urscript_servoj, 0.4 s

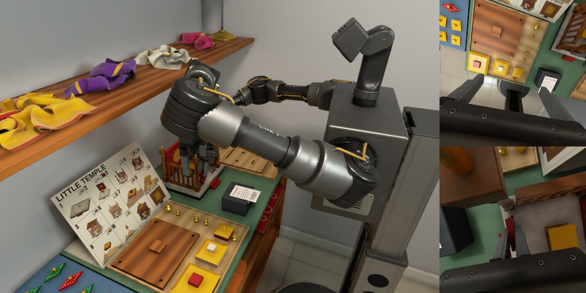R joints 84 19 -104 70 -59 9 55, 613 -133 92, 2 27 -96, 100 -6 1, 11. L joints 117 21 -101 102 -84 24 170, 506 149 355, 0 0 -100, 0 -100 0, 110. Torso joints 779. Base. Camera 135 860 884, 32 -80 -51, -93 -37 0
servoj([1.4620, 0.3364, -1.8198, 1.2132, -1.0367, 0.1589, 0.9665]) # right
rq_move(230) # right
servoj([2.0386, 0.3602, -1.7560, 1.7832, -1.4642, 0.4235, 2.9752]) # left
rq_move(0) # left
set_torso([0.779])
set_base([0.000, 0.000, 0.0000])

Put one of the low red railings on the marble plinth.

servoj([1.4533, 0.3135, -1.8180, 1.1848, -1.0332, 0.1677, 0.9643]) # right
rq_move(255) # right
servoj([2.0384, 0.3602, -1.7557, 1.7840, -1.4641, 0.4233, 2.9762]) # left
set_base([0.000, 0.000, 0.0001])
